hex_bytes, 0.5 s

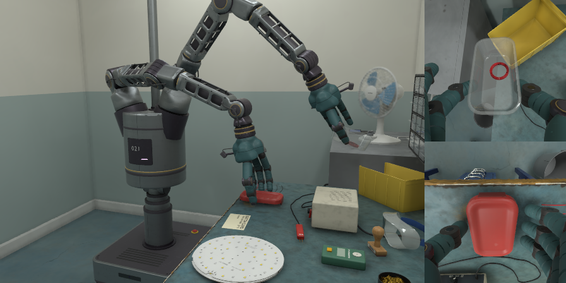R 177 461 1347, 20 98 -6, 36 -2 93, 112, tips 0 -72 232, 37 71 234, 0 68 235, -37 68 235. L 556 242 1447, 50 86 4, -27 20 -94, 71, tips 0 51 232, 37 -124 233, 0 -47 234, -37 -125 232. Camera 1257, 0 18 98, 100 1 0

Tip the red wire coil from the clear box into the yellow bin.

8007FE80080080080071C8008008008007E380580080080080080080080F7E88038517BB799B99800800800800800800800800800800800800
